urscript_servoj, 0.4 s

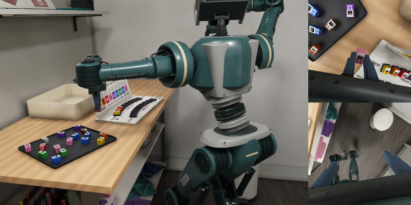R joints -21 137 33 98 -47 88 -150, 416 -296 1136, 0 0 -100, 0 -100 0, 110. L joints 77 90 -77 113 90 -90 84, 351 443 921, 0 0 -100, 88 -48 -1, 19. Torso joints 354. Base. Camera -886 775 1314, 85 -43 -29, -46 -89 -4
servoj([-0.3595, 2.3906, 0.5822, 1.7159, -0.8158, 1.5287, -2.6219]) # right
rq_move(0) # right
servoj([1.3368, 1.5784, -1.3408, 1.9717, 1.5703, -1.5715, 1.4669]) # left
rq_move(210) # left
set_torso([0.354])
set_base([0.000, 0.000, 0.0000])

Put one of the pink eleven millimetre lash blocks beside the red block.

servoj([-0.3589, 2.3900, 0.5825, 1.7149, -0.8150, 1.5300, -2.6226]) # right
servoj([1.3866, 1.1702, -1.3648, 1.8358, 1.5138, -1.6246, 1.5140]) # left
rq_move(219) # left
set_base([0.000, 0.000, -0.0001])
